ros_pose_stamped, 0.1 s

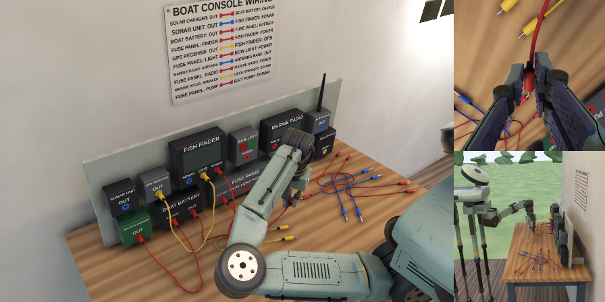R 601 -37 116, 12 -17 -98, 89 45 4, 11. Base. Camera 52 596 853, 67 -48 -56, -58 -82 1
pose: {position: {x: 0.6013, y: -0.0374, z: 0.1162}, orientation: {x: 0.524, y: 0.845, z: -0.040, w: 0.098}}
gripper: {position: 0.0115}
base: {forward: 0.0000, left: 0.0000, turn_left: 0.000}

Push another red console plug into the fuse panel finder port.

pose: {position: {x: 0.6360, y: -0.0144, z: 0.1121}, orientation: {x: 0.368, y: 0.924, z: -0.026, w: 0.104}}
gripper: {position: 0.0000}
